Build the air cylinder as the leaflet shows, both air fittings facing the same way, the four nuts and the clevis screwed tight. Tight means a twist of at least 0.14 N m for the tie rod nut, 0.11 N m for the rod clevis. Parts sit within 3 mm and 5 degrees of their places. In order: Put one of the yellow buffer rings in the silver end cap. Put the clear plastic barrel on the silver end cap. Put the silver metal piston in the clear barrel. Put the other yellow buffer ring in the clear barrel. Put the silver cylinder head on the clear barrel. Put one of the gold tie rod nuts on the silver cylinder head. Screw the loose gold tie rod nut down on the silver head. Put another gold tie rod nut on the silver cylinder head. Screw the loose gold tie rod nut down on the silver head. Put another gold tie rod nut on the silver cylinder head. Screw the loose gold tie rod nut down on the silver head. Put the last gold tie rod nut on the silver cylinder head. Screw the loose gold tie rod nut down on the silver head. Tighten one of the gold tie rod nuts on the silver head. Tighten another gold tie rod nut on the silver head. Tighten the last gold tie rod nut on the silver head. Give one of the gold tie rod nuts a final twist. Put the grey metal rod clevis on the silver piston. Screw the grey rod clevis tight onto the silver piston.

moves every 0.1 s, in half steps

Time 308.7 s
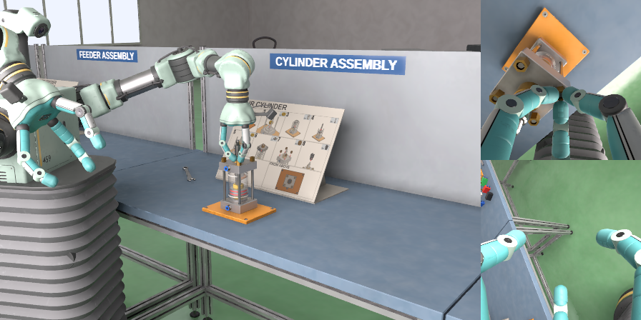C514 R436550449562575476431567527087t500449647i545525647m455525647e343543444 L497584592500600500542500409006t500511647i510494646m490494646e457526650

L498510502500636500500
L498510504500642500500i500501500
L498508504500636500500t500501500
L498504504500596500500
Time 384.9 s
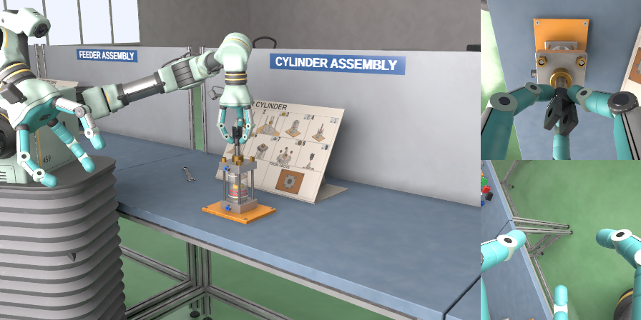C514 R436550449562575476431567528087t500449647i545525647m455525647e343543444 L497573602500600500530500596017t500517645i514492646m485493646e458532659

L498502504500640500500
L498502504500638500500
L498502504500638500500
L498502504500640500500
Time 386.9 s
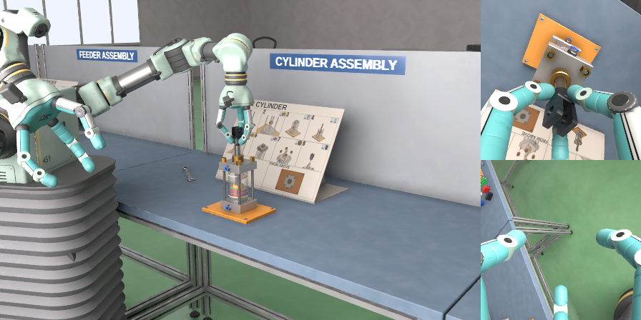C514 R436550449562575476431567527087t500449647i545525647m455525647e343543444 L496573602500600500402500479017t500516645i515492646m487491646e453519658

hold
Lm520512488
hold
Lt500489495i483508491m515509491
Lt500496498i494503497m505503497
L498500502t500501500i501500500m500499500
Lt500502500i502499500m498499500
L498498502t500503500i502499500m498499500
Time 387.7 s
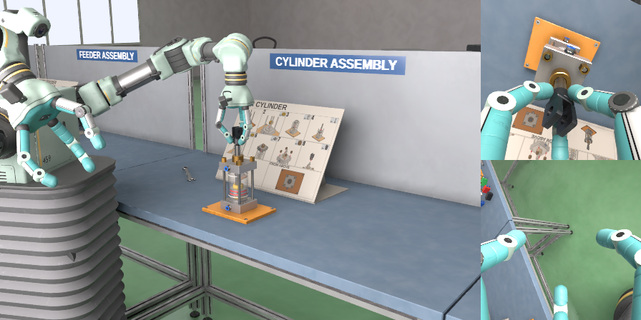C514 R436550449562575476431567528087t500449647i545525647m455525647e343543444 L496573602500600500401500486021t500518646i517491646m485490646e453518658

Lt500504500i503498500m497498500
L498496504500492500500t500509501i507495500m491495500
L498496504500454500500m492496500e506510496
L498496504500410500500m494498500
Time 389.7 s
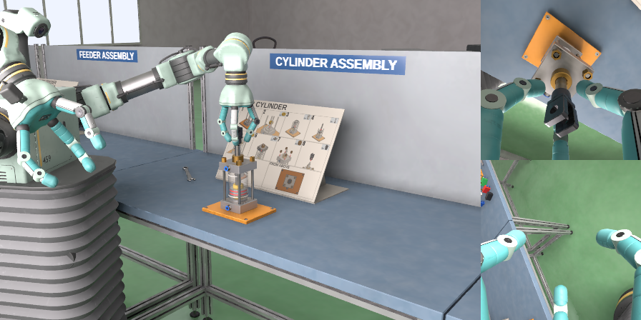C514 R436550449562575476431567528087t500449647i545525647m455525647e343543444 L497573602500600500592500538040t500528647i525486646m476486646e457528659

L498498502500364500500
L498498502500364500500
L498498502500364500500
L498498502500364500500
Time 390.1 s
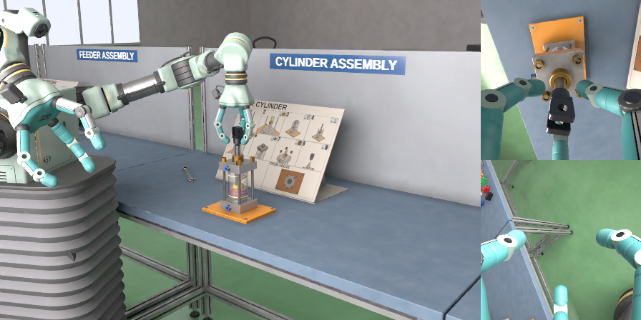C514 R436550449562575476431567528087t500449647i545525647m455525647e343543444 L497573602500600500523500597040t500528647i525486646m476486646e458531659

L498498502500364500500
L498498502500364500500
L496498502498362500500
L498498502498370500500e510532490
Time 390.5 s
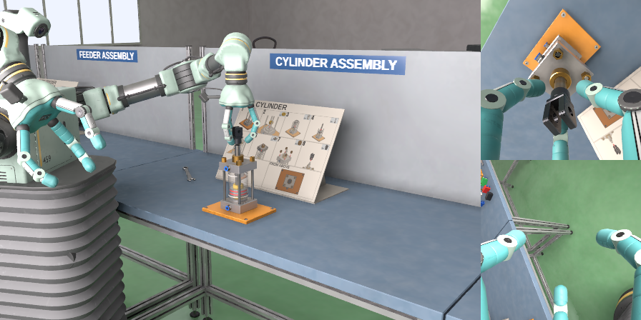C514 R436550449562575476431567528087t500449647i545525647m455525647e343543444 L497573602500600500443500582040t500528647i525486646m476486646e459535658

L498498502500410500500
L498498502500454500500
hold
hold
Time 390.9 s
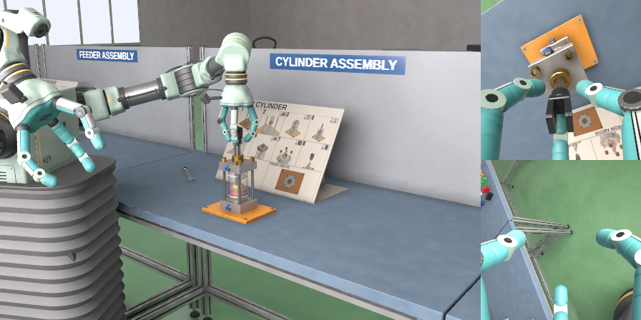C514 R436550449562575476431567527087t500449647i545525647m455525647e343543444 L497573602500600500421500562040t500528647i525486646m476486646e460538657

hold
Lt500496500i497502500m503502500
Lt500495500i496502500
Lt500495500i496502500m503502500
Lt500495500i496502500m504502500
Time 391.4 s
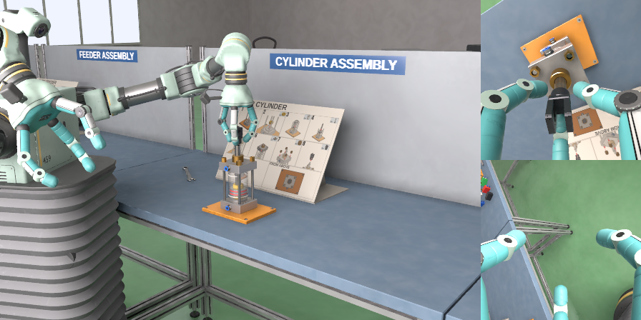C514 R436550449562575476431567527087t500449647i545525647m455525647e343543444 L497573602500600500421500562033t500524647i522488646m479487646e460538657

Lt500495500i496502500m504502500
Lt500495500i496502500m504502500
Lt500495500i496502500m504502500
Lt500495500i496502500m504502500
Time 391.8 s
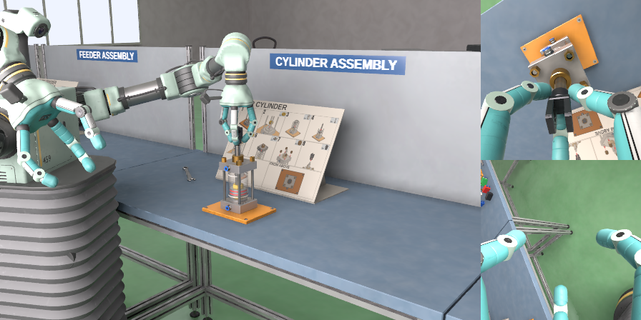C514 R436550449562575476431567528087t500449647i545525647m455525647e343543444 L497573602500600500421500562022t500518647i517490647m483490646e460538657

Lt500497500i496502500m504503500
Lt500497498i496503498m504503498
Lt500491495i488507493m511507493
Lt500484492i480511488m519511488
L498498502500508500500t500483491i479512487m520512487
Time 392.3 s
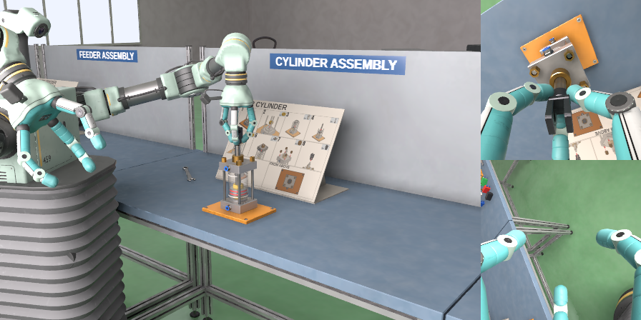C514 R436550449562575476431567528087t500449647i545525647m455525647e343543444 L497573602500600500421500562017t500516646i515491646m486491646e460538657

L498498502500548500500
L498500502500592500500i481512488m519512488
L498502504500624500500
L498502504500634500500
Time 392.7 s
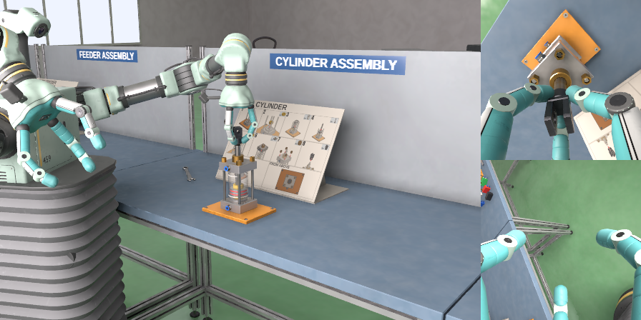C514 R436550449562575476431567527087t500449647i545525647m455525647e343543444 L497573602500600500456500590016t500515646i514491646m485492646e459536658

L498502504498636500500
L498502502498636500500
L498502502500638500500
L498502502500638500500
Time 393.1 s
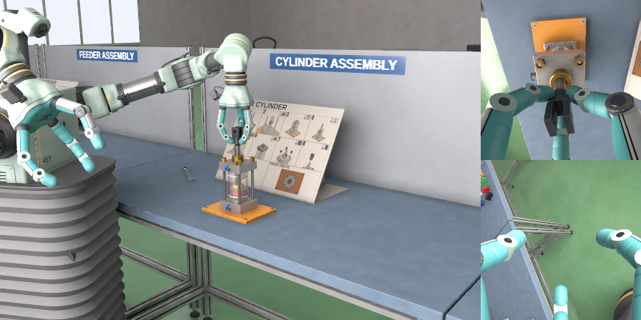C514 R436550449562575476431567528087t500449647i545525647m455525647e343543444 L497574602500600500538500593016t500515646i514491646m485492646e458531659

L498502502500638500500
L498502502500636500500
L498502502500636500500i483513489m520510488
L496502502500638500500
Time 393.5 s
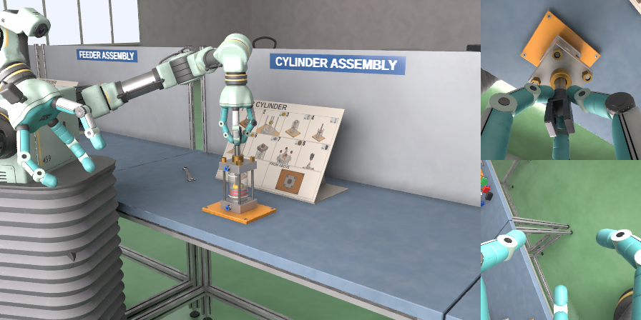C514 R436550449562575476431567528087t500449647i545525647m455525647e343543444 L497574602501600500594499534016t500515646i514491645m485492645e457528659

L496502504500638500500
L496502504502638500500e498494496
L496502504502638500500
L496502504502638500500
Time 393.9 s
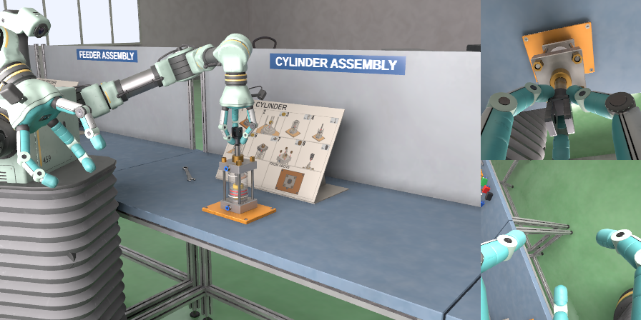C514 R436550449562575476431567528087t500449647i545525647m455525647e343543444 L497574602501600500587499451016t500515646i514492646m485492645e456525659

L498502504500636500500
L498502504500636502500
L498502504500636502500
L498502504502638500500
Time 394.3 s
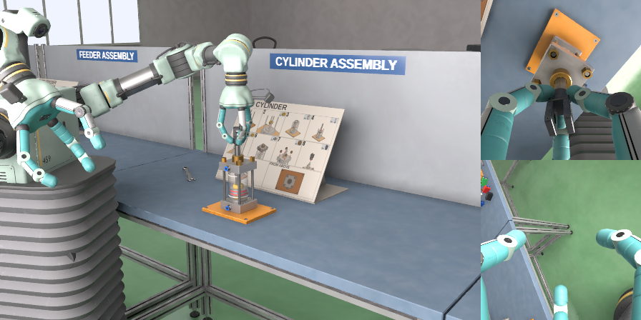C514 R436550449562575476431567528087t500449647i545525647m455525647e343543444 L497574602500600500522500403016t500515646i514492646m486492645e455523659

L498502504500638500500
L498502504500638500500
L498502504500638500500
L498502504500638498500
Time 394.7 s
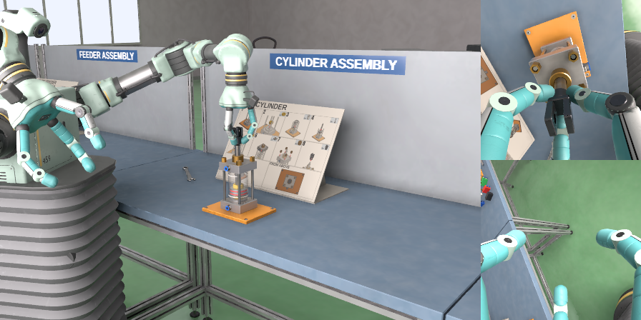C514 R436550449562575476431567528087t500449647i545525647m455525647e343543444 L497574602500600500442500419016t500515646i514492646m486492645e454521658

L498502504500638498500
L498502504500630500500
L498502504502590500500
hold
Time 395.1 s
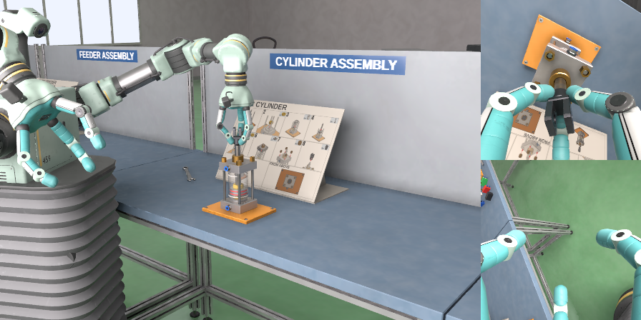C514 R436550449562575476431567527087t500449647i545525647m455525647e343543444 L496574602500600500402500482016t500515646i514492646m486492645e453519658

L500502502500514500500
hold
Li483513489m519510489
L498502504
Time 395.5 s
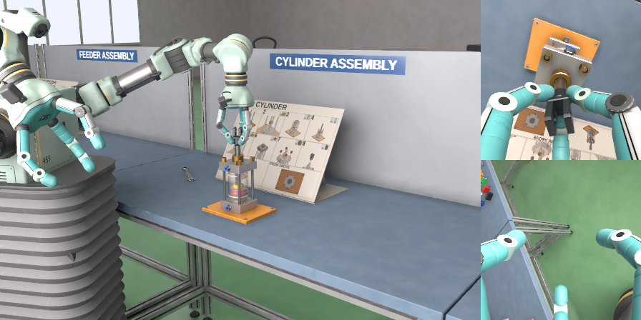C514 R436550449562575476431567527087t500449647i545525647m455525647e343543444 L497574602500600500401500488016t500515646i514492646m486492645e453519658

Lt500488494i487510492m515508492
L498500504t500496498i495504498m505503498
Lt500501500i500499500m499500500
Lt500502500i502499500m498499500
L498498502t500503500i503499500m498498500
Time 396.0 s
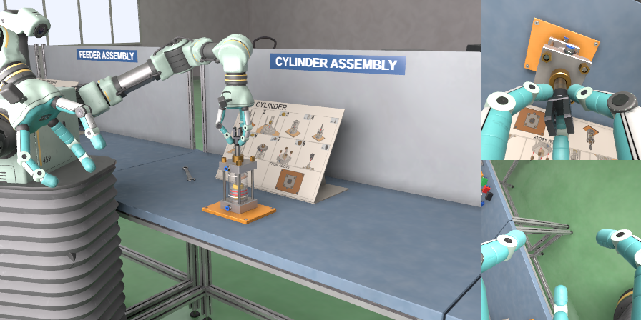C514 R436550449562575476431567528087t500449647i545525647m455525647e343543444 L496574602500600500401500488021t500518646i516490646m484491646e453519658

Lt500504500i503498500m497498500
L498494502500490500500t500510500i508496500m492495500
L498494502500452500500i506496500m494496500
L498496504500408500500m495497501
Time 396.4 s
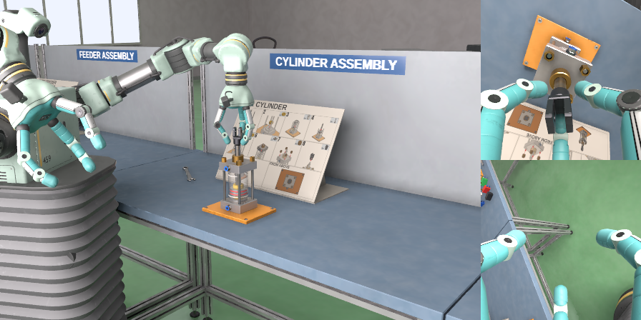C514 R436550449562575476431567527087t500449647i545525647m455525647e343543444 L497573602500600500404500472037t500527646i523487646m477487646e453519658

L498498504500376500500
L498498504500366500500e508516500
L498498502500364500500
L498498502500362500500
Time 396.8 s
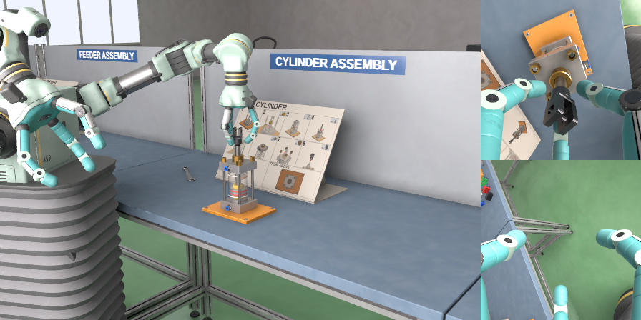C514 R436550449562575476431567527087t500449647i545525647m455525647e343543444 L497573602500600500454500411039t500528646i524486646m476486647e454521658

L498498502500362500500
L498498502500362498500
L498498502500362500500
L498498502500362500500
